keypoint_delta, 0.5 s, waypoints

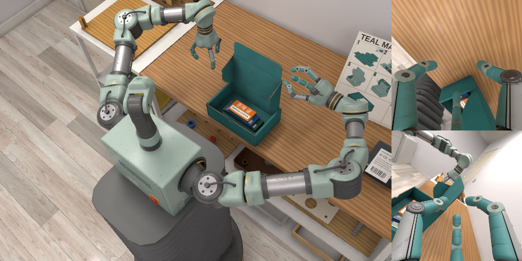R 210 1072 916, -73 0 68, 67 -18 72, 39, tips 0 -28 146, 24 14 147, -24 14 147. L -85 1196 1164, 0 100 0, 68 0 73, 86, tips 0 51 147, 44 -25 147, -44 -25 147. Base. Camera 1346, -10 83 56, 99 12 0

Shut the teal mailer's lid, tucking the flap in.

R464500532514497513488504485t500509500i491495500m509494500 L500500500517500519484500483t500512500i511494500m489494500 B500500500
